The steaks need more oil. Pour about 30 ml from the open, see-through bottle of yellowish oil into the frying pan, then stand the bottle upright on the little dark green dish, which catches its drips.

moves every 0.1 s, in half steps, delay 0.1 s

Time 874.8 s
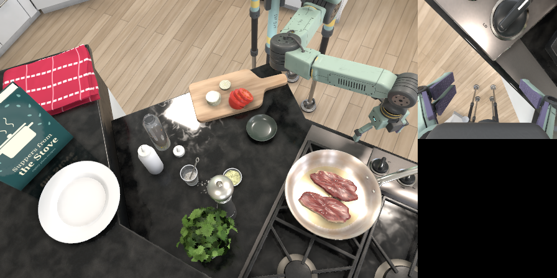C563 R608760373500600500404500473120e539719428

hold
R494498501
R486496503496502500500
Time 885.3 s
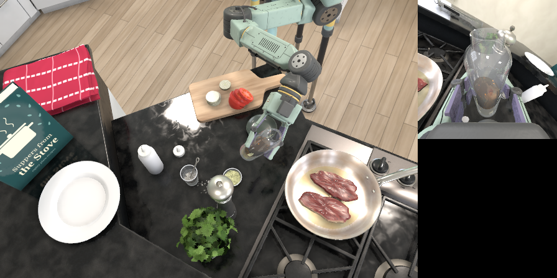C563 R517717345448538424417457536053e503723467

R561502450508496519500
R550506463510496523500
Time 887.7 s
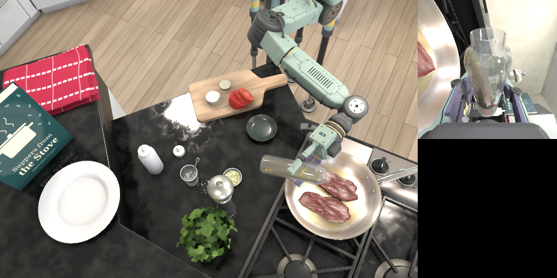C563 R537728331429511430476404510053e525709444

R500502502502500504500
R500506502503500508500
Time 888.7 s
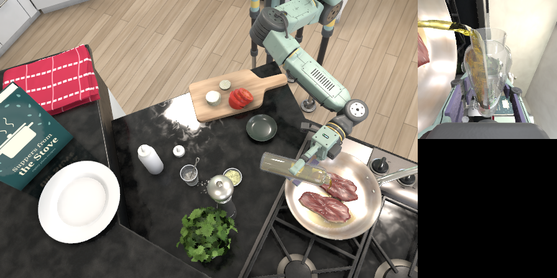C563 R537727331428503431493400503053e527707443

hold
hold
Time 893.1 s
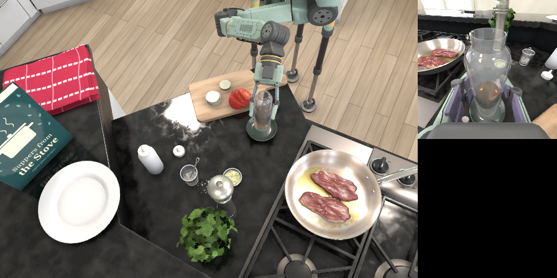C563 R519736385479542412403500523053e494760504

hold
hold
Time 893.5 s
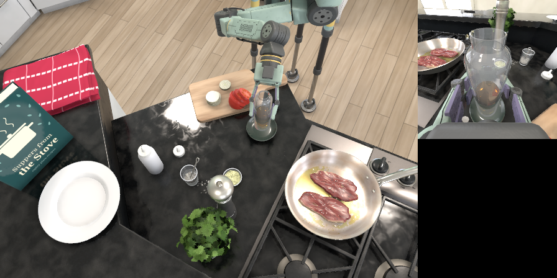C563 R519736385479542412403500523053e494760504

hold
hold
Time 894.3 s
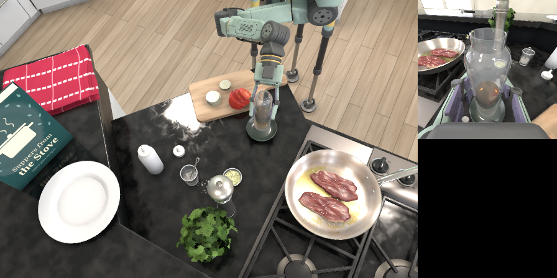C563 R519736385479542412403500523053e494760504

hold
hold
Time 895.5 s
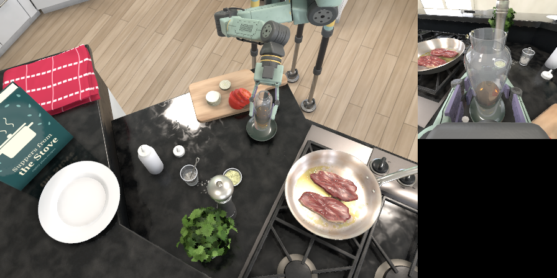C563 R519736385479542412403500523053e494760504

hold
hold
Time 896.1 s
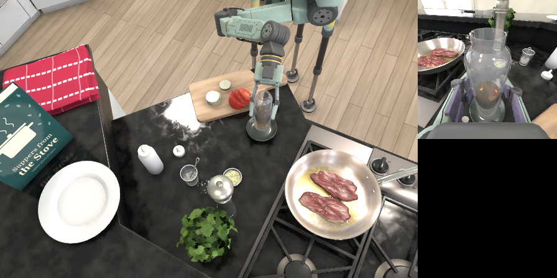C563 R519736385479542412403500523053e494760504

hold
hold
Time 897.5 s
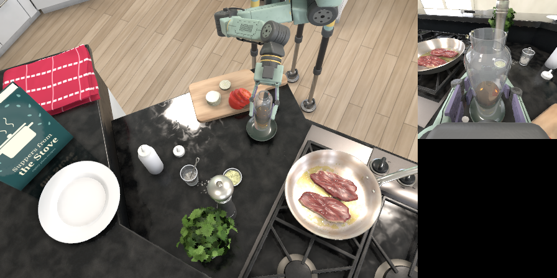C563 R519736385479542412403500523053e494760504

hold
hold
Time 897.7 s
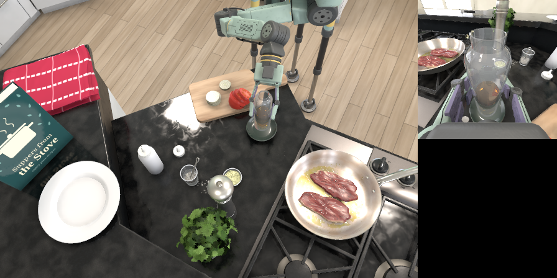C563 R519736385479542412403500523053e494760504

hold
hold
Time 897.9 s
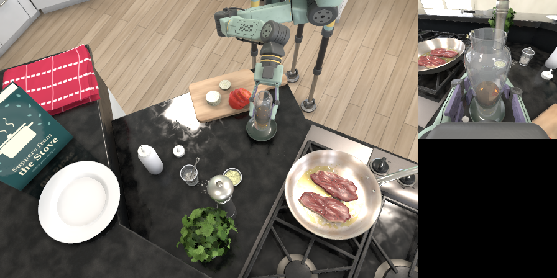C563 R519736385479542412403500523053e494760504

hold
hold
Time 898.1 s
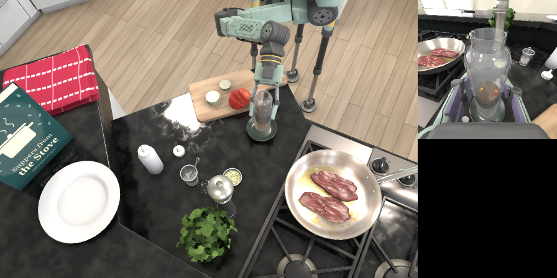C563 R519736385479542412403500523053e494760504

hold
hold
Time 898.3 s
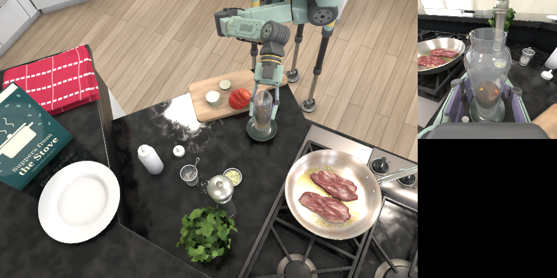C563 R519736385479542412403500523053e494760504

hold
hold
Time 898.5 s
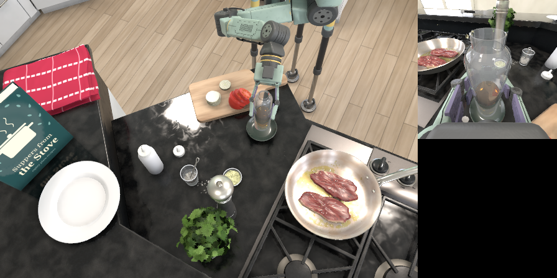C563 R519736385479542412403500523053e494760504

hold
hold
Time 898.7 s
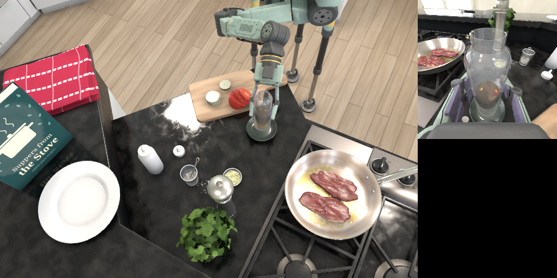C563 R519736385479542412403500523053e494760504

hold
hold
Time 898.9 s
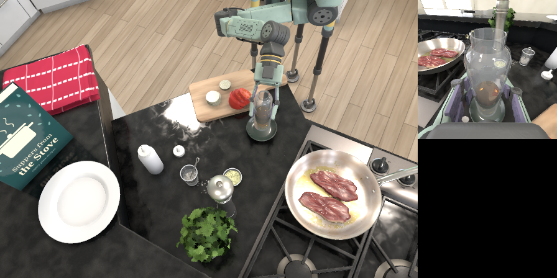C563 R519736385479542412403500523053e494760504

R500502500
R500506498
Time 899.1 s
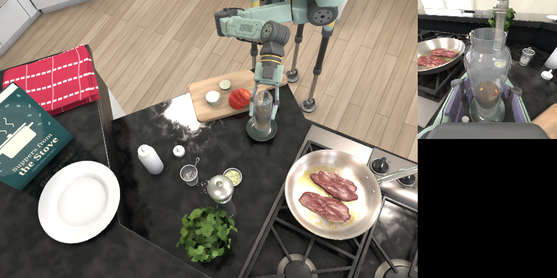C563 R519736385479542412403500523053e494760504

R500512498
R498516500
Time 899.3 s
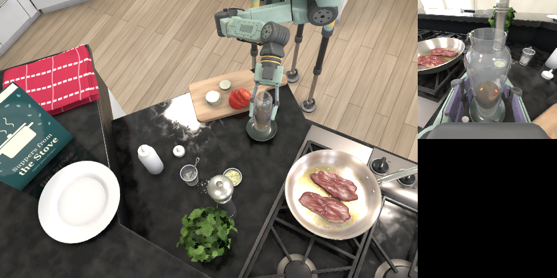C563 R519737384479542412403500523053e494760504

R498518500
R498520498
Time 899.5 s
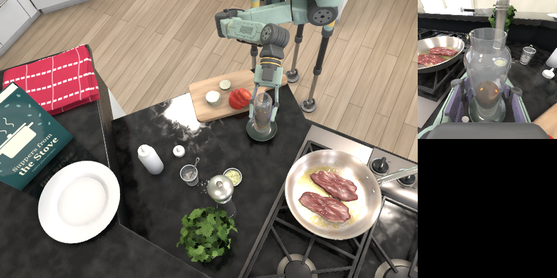C563 R519739384479542412403500523053e494761504

R500520498
R498518500
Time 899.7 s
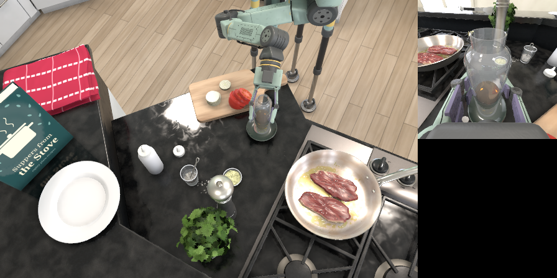C563 R519741384479542412403500523053e494763505

R498514500
R500508500
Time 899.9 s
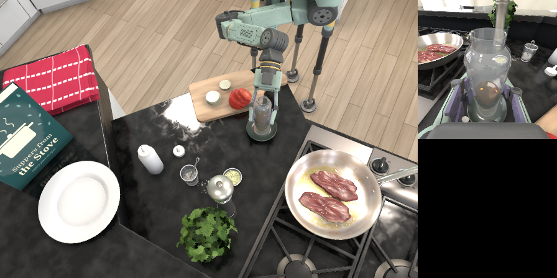C563 R519743384479542412403500523053e494765505

hold
hold
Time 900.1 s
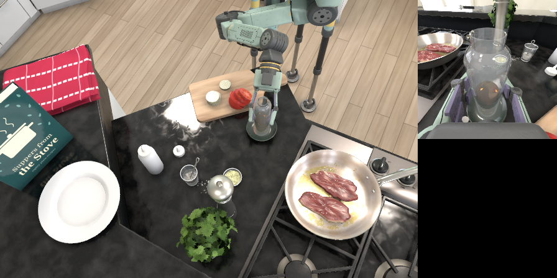C563 R519743384479542412403500523053e495765505

hold
R500504500500500498527
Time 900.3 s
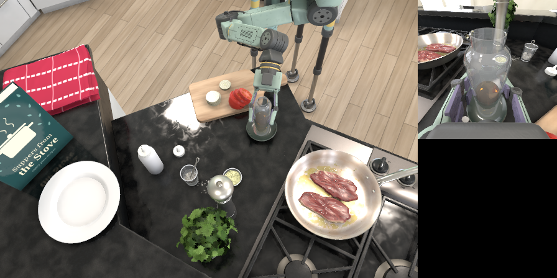C563 R519743384479542412403500523053e495765505

hold
hold
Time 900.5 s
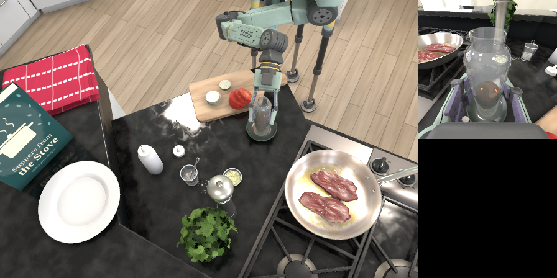C563 R519744384479542412403500523055e495765505

hold
hold
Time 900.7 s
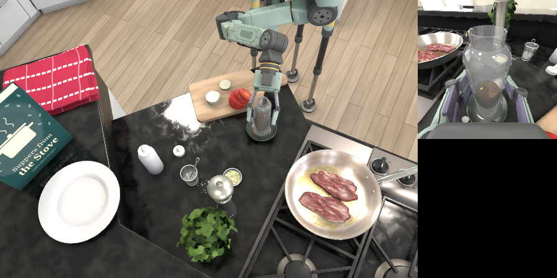C563 R519744384479542412403500523070e495766505

hold
hold
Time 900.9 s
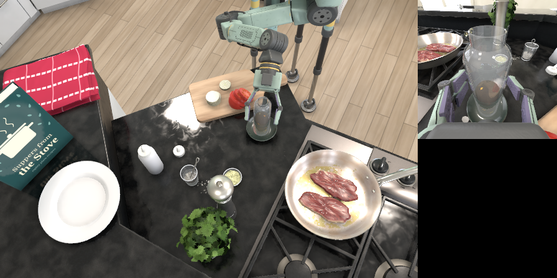C563 R519744384479542412403500523080e495766505

hold
R502498504
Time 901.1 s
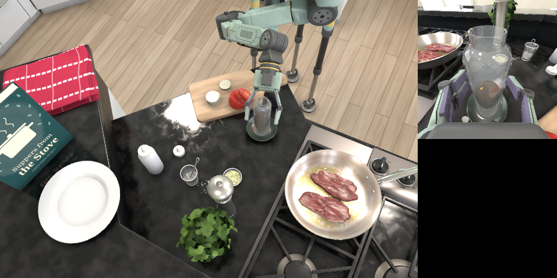C563 R519744384479542412403500523080e495766505

R503494512
R507486527500500500509
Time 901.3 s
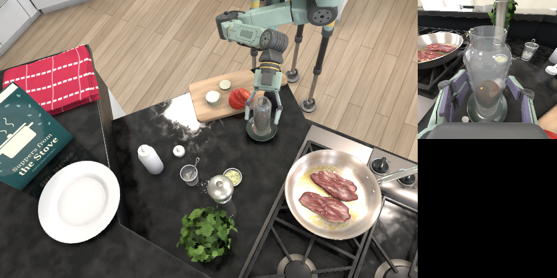C563 R519744385479542412403500523080e495766506

R509478545
R514470560500500500517
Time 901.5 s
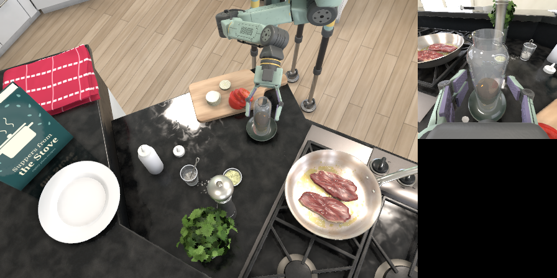C563 R520742388479542412403500523082e495765507

R515462568e502486540
R515456566500500500524e503488526
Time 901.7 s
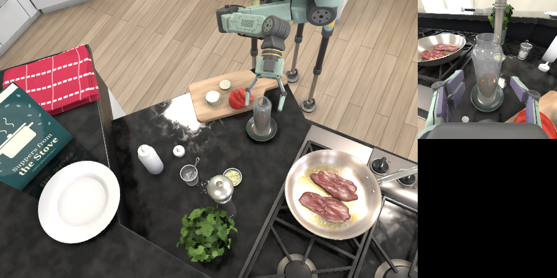C563 R521738395479542412403500523096e495764512

R515450566e503494510
R514450558502500500520e498492502
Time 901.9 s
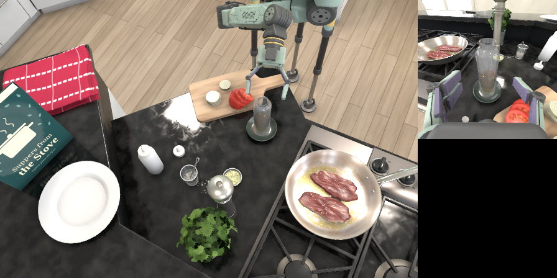C563 R523732404479542412403500523107e495762516

R510462541e496494498
R505476525e497500494
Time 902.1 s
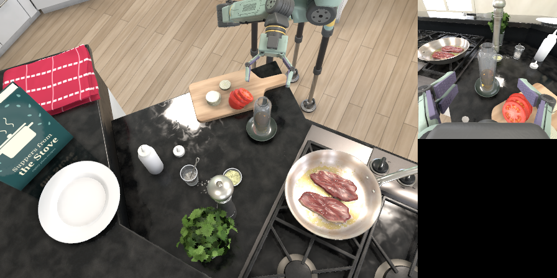C563 R525727409479542412403500523120e495762516

hold
hold
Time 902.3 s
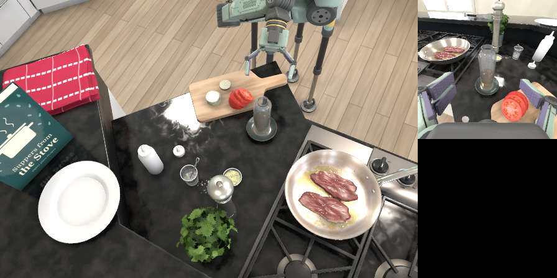C563 R525726410479542412403500523120e495762515

hold
hold
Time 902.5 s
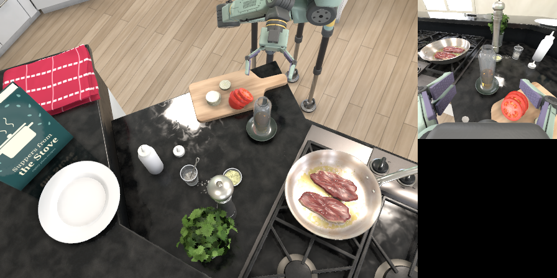C563 R525726410479542412403500523120e495762515

hold
hold
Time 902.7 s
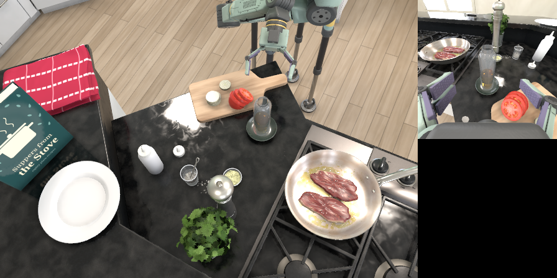C563 R525726410479542412403500523120e495762515

hold
hold
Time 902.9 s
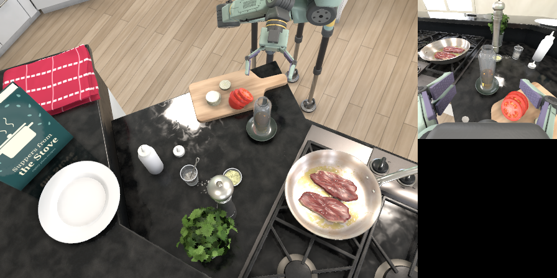C563 R525726410479542412403500523120e495762515

hold
hold
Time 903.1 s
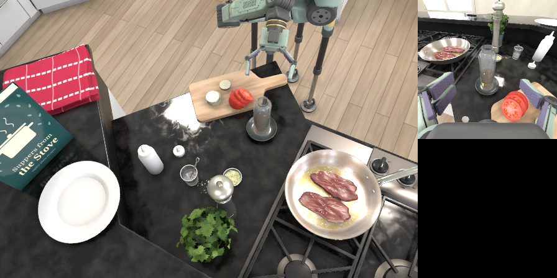C563 R525726410479542412403500523120e495762515

hold
hold
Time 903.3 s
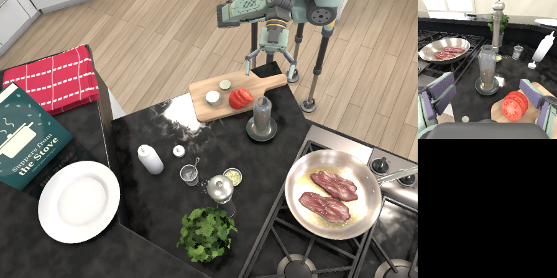C563 R525726410479542412403500523120e495762515

hold
hold
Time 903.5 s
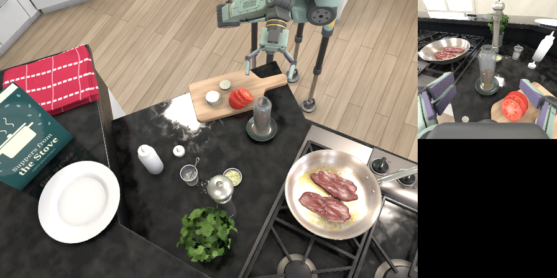C563 R525726410479542412403500523120e495762515

hold
hold
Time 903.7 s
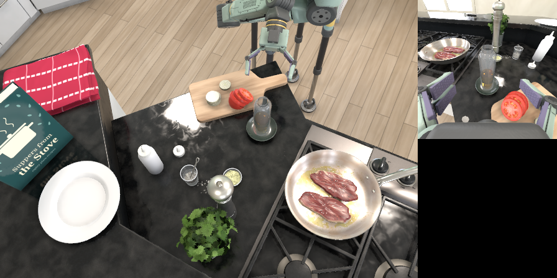C563 R525726410479542412403500523120e495762515

hold
hold
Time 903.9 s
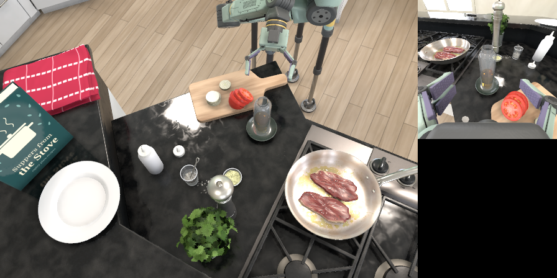C563 R525726410479542412403500523120e495762515

hold
hold
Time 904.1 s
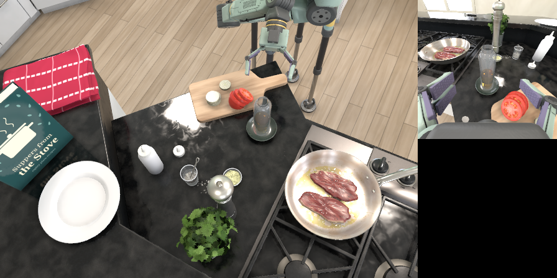C563 R525726410479542412403500523120e495762515

hold
hold
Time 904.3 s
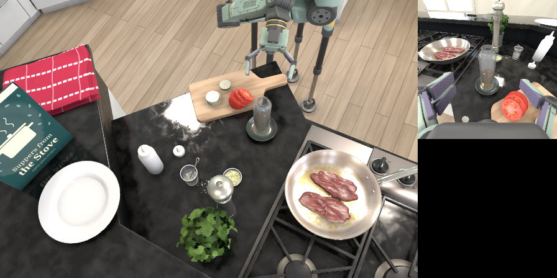C563 R525726410479542412403500523120e495762515

hold
hold
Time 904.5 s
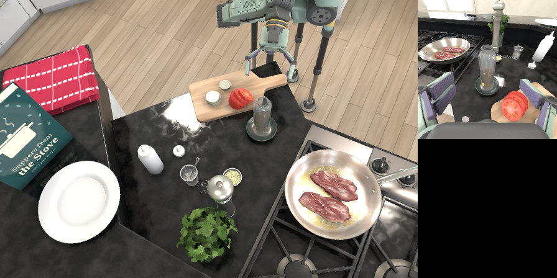C563 R525726410479542412403500523120e495762515

hold
hold
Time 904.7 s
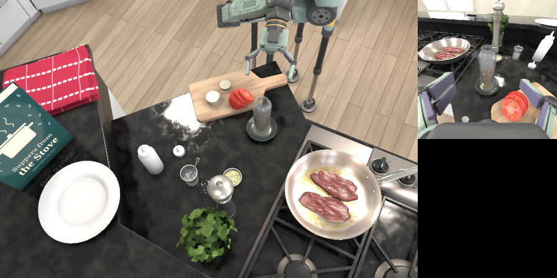C563 R525726410479542412403500523120e495762515

hold
hold
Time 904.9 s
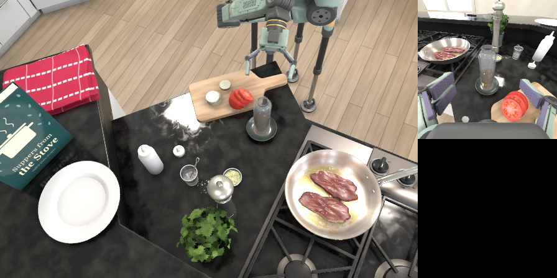C563 R525726410479542412403500523120e495762515

hold
hold
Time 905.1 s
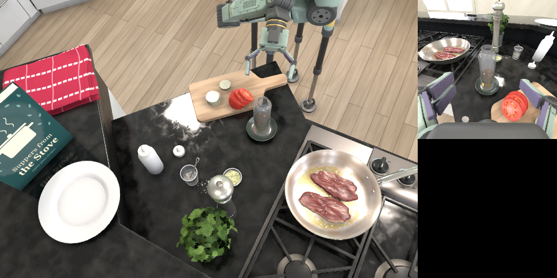C563 R525726410479542412403500523120e495762515

done
